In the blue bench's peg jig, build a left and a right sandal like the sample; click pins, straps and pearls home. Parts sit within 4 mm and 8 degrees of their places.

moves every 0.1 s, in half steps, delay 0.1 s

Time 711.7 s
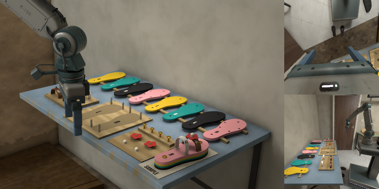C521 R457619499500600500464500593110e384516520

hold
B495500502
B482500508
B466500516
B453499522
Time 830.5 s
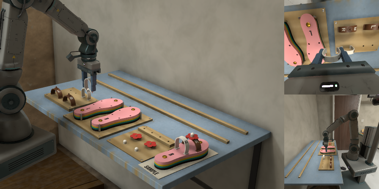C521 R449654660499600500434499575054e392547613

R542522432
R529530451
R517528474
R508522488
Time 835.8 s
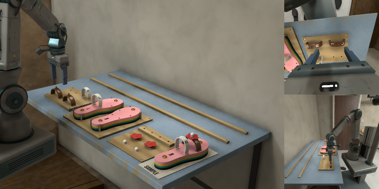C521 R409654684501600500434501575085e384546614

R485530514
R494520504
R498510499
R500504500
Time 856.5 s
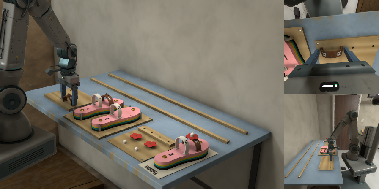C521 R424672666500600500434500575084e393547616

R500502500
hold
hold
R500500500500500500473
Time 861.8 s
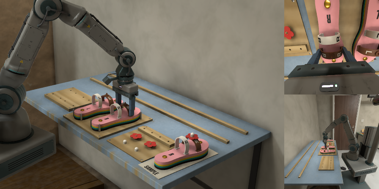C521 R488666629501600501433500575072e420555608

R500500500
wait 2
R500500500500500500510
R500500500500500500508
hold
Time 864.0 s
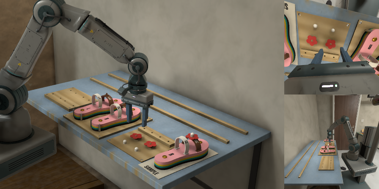C521 R500662590499600500415499553057e424558595

R501532496
R500518500
R500510500500500500500
hold
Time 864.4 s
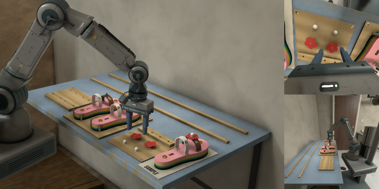C521 R500668589500600499414500551057e428560593

hold
hold
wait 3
R498506499
R498512499
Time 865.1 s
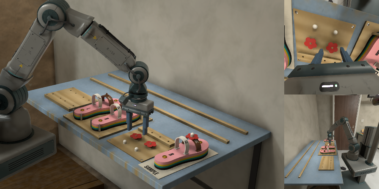C521 R500669590500600499414500551057e428560593

R498518499
R499522502
R499520502
R500514500
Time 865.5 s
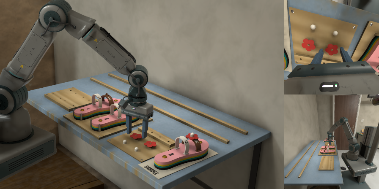C521 R500673590499600499414500551057e430561593

hold
R500502500
R500500500500500500483
hold
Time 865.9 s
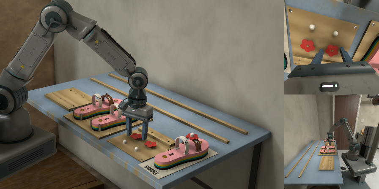C521 R500674589500600499414500551057e430562593

R500500500
hold
R500498500
R500488500
R499472502
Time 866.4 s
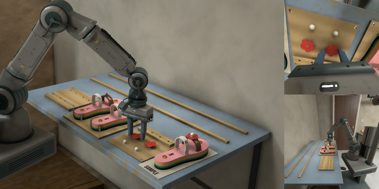C521 R500674589499600499414500551043e430562593

R496448507
R493428515
R482418534
R471424554
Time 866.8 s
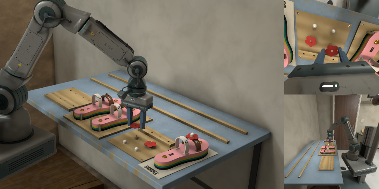C521 R499662592500600499414500551043e425558594

R460444573
R455466584
R452484591
R449494593
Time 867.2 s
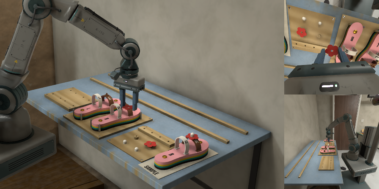C521 R491651608500600499414500551043e414552600

R449498593
R451498595
R449498595
R449500593
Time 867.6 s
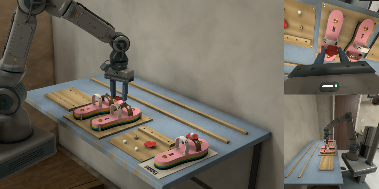C521 R480650628500600499414500551043e407550606

R451502589
R456504584
R464506570
R472510552
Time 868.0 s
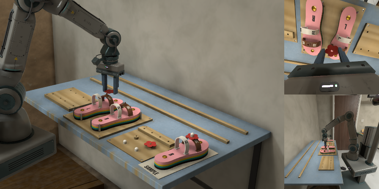C521 R470651647500600499414500551043e403549610

R483510532
R492510518
R497508508
R499506502
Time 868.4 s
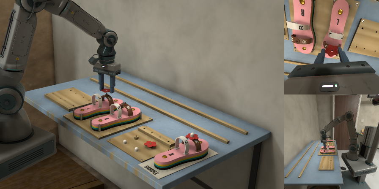C521 R467653653500600499414500551043e404549612

hold
R500500500
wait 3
R500502500
R500506500
R500512500
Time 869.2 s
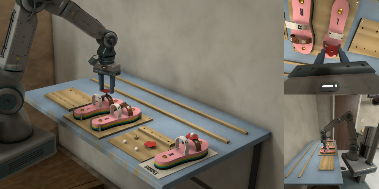C521 R467654653500600499414500551043e404549612

R500514500502500501500
R500514500
R501514498
R500510500
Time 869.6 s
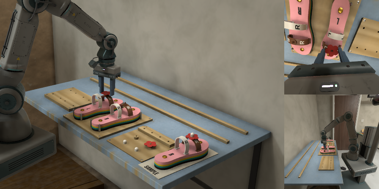C521 R467656653499600500414499551043e405550613

R500504500500500500510
R500500500500500500509
hold
hold
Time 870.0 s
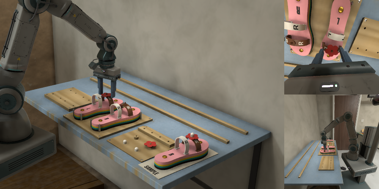C521 R467658653499600500414499551052e406550613

hold
hold
R500486500
R502474494
R517472470
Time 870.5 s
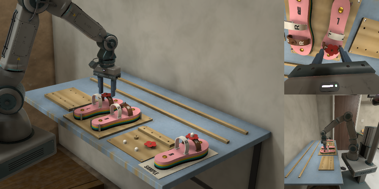C521 R467656653499600500414499551052e406550613

R535476440500500500504
R551484418
R556490411
R557496407e522506474
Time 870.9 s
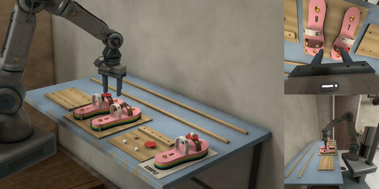C521 R475651640499600501414499551056e404549610

R558498405e526508473
R556498405498500499500e530508474
R557498407
R558502405
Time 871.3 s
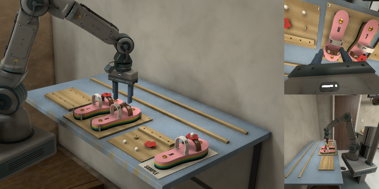C521 R487651620499600500414499551056e410551604

R558502405
R558504405
R557508407
R557516407
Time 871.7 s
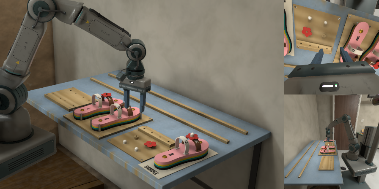C521 R497651602499600500414499551056e418554598

R554522411
R550536416
R544548426
R533554448
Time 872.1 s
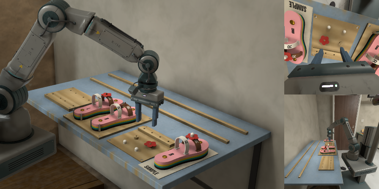C521 R510658581499600500414499551056e429561591

R519550468
R509538486
R504526495
R500514500
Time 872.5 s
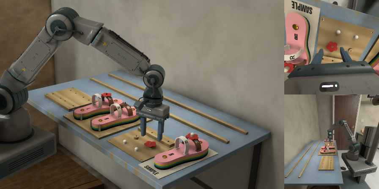C521 R514666574499600500414499551056e437567587

R499506502
hold
hold
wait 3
R500504500
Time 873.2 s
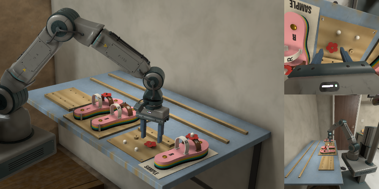C521 R514669574500600500414500551056e437568587

R498512499
R498520499
R500522500
R500520500
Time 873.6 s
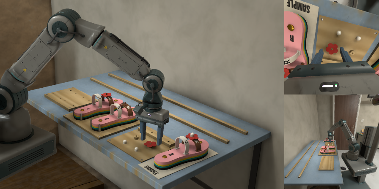C521 R513671574500600500414500551056e438568586

R499514502
R500506500
R500502500
R500500500500500500483
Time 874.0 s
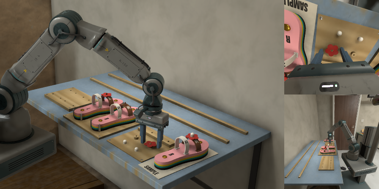C521 R513674574499600500414500551056e439569586

hold
R500500500
hold
R500498500
R500486500
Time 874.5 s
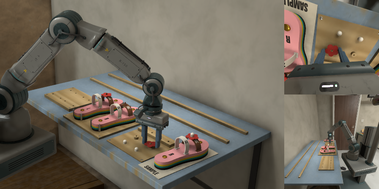C521 R513674574499600500414500551043e439569586

R499468504
R492444516
R485426533
R472424558
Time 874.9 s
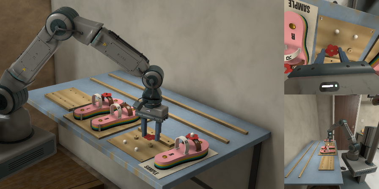C521 R512665577500600500414500551043e436567587

R461438578500500500500
R456458593
R452472598
R451484602
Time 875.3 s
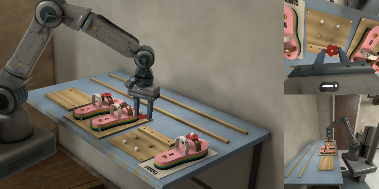C521 R504654594500600499414500551043e426558595

R451490602
R453494602
R454498598e470488521
R459502583
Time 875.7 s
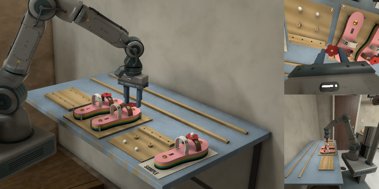C521 R496652613500600499414500551043e417554603

R468504563
R479506544
R489508526
R494508513
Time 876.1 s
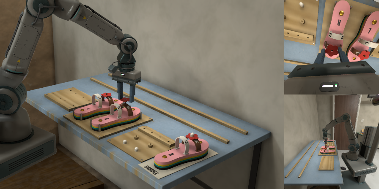C521 R489652627500600499414500551043e414552606

R499506504
R500502500
hold
hold
hold
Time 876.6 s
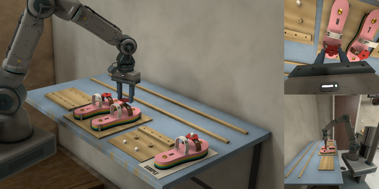C521 R488654629500600500414500551043e414553606

hold
R500502500
R500506500
R501512503
R501514503
R500514500
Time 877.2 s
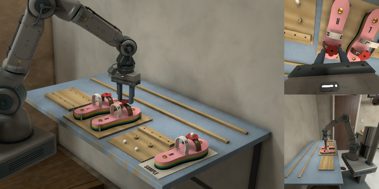C521 R488655629500600500414500551043e415553606

R500512500
R500508500
R500504500500500500510
R500502500500500500509
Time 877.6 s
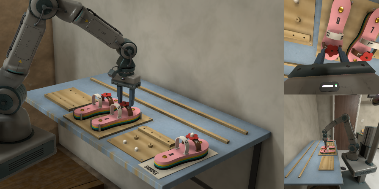C521 R488658629500600500414500551043e416553607

hold
R500500500
hold
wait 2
R500488500
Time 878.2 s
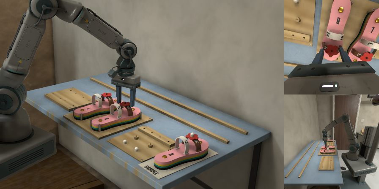C521 R488658629500600500414500551052e416553607

R499476496
R500468470501502498500
R502470439500506500474
R504478413500512500500
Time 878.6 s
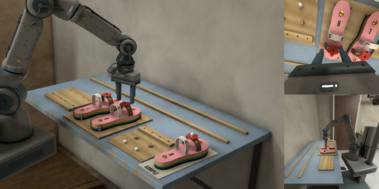C521 R488653625500600500415500552052e414552606

R504490400500516500500
R504498394500518500500
R503502393500520500500
R504514396500520500500
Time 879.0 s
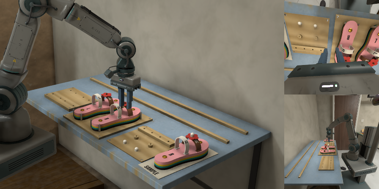C521 R489651604500600500422500562026e411551601

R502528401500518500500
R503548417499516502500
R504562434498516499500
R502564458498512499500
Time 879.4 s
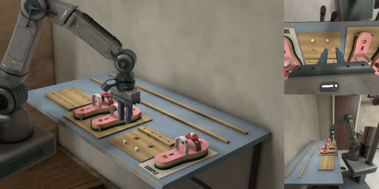C521 R489656586500600500429500571026e414553596

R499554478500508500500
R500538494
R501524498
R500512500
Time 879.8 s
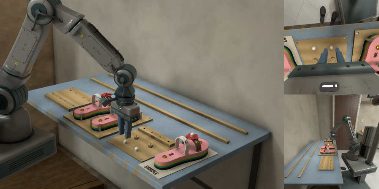C521 R489669580500600500434500575026e420556593

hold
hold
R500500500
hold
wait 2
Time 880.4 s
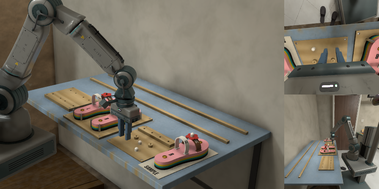C521 R489670580500600500434500575026e421556593

R509498492
R517496481
R531492464
R541490453e526516473
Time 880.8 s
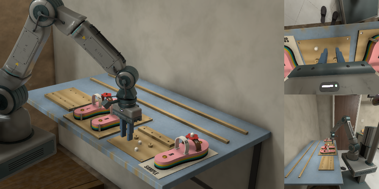C521 R492669577500600500434500575026e422557592

R542494451e526518473
R533500458e524518479
R521506475498502499500e517516487
R513510487e511510491
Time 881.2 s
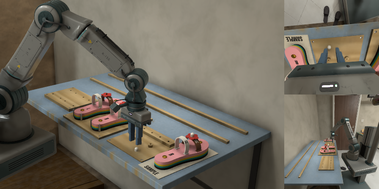C521 R499668568500600500434500575026e428561587

R506508494e508506496
R501504496
hold
hold
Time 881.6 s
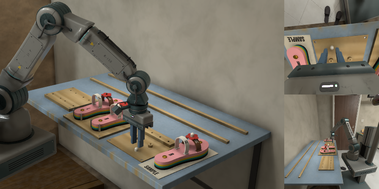C521 R501670566500600499435500576026e430562586

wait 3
R499504502
R499510502
R500518500
R500524500500498500500
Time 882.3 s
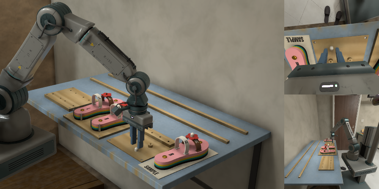C521 R500671567500600499435501576026e430563586

R500520500
R500514500
R500506500
hold
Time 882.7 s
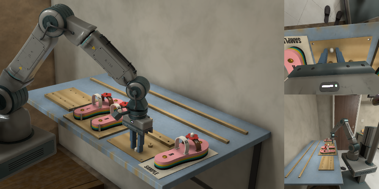C521 R500675567500600499434500575026e432564585

R500500500
R500500500500500500474
hold
hold
hold
